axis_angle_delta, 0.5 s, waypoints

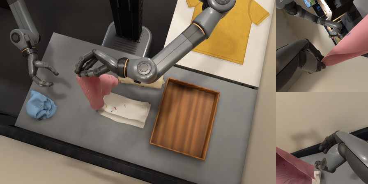R 602 -97 270, 10 92 -37, 99 -12 -2, 34, tips 17 21 123, 26 72 124, 6 72 124, -15 72 121. L 583 104 497, 69 -71 -17, 72 70 1, 0, tips 14 -43 123, 24 -50 125, 6 -51 125, -13 -48 121. Base. Camera 721 349 1165, -19 -6 -98, -30 95 0

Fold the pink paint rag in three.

right position: 0.5 0.2 0.5; rotation: 0.22 -0.03 0.97 6.0; gripper: 3.4; thumb: 0.0 0.0 0.0; index: 0.0 0.0 0.0; middle: 0.0 0.1 0.0; ring: 0.0 0.0 0.0
left position: -1.3 -0.1 0.1; rotation: 0.00 0.00 -1.00 13.2; thumb: 0.6 -2.4 -1.1; index: -0.1 1.7 -0.8; middle: 0.0 0.8 -0.4; ring: 0.0 0.0 0.0
base: 0.0 0.0 0.0
